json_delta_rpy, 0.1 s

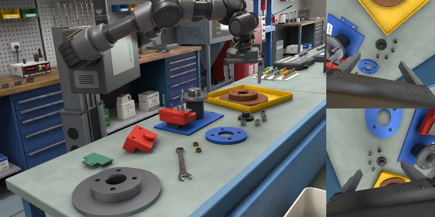R 664 -65 190, -1 18 -98, -100 -1 1, 110. L 665 55 191, 0 -17 -98, 100 2 0, 110. Base. Camera 800 -1306 459, -34 90 -29, 94 33 -7

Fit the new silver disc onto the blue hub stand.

{"base": {"forward": -3.8, "left": 0.1, "turn_left": -3.7}}
